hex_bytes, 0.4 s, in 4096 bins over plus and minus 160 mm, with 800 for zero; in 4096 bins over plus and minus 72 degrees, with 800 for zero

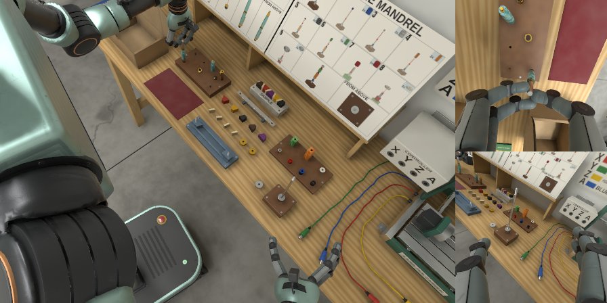R 209 732 116, 34 36 87, 90 -39 -19, 126, tips 0 -75 146, 12 74 147, -12 74 147. L -131 815 827, -3 100 3, -70 0 -71, 0, tips 0 8 130, 12 -11 132, -12 0 128. Base. Camera 927, 4 90 44, 100 -4 0

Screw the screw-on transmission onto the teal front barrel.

80080080080080080000080080080080080080080080080080A8338047F97FA3C0FFF800800800800800800800800800800800800
